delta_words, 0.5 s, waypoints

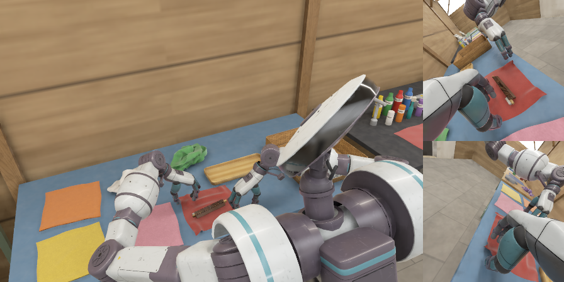R 102 1028 1060, 0 100 0, -95 0 -31, 48, tips 22 23 153, 30 92 154, 5 92 155. L -158 1017 1106, 0 100 0, -92 0 -38, 48, tips 21 -25 153, 30 -93 155, 6 -93 155. Base. Camera 1898, -2 55 84, 100 4 0

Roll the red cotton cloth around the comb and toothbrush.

R left 24 down 19 near 11 close 1t500501500i500500500m500500500 L right 50 down 28 near 123 tipaway 0 open 1t500500500i500500500m500500500
